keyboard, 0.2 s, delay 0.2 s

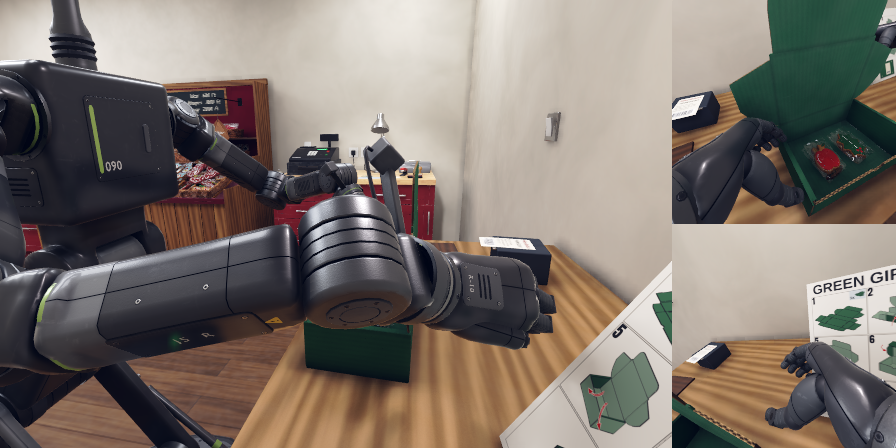R 155 183 354, 22 61 76, 97 -8 -22, 63, tips 15 8 124, 21 85 125, 4 86 125, -13 86 122, -27 85 110. L 69 254 667, -14 85 -52, -94 5 34, 73, tips 15 -3 125, 22 -91 125, 4 -91 125, -12 -91 121, -27 -92 108. Base. Camera 1189, 0 25 97, 100 2 0

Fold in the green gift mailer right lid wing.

L> x1
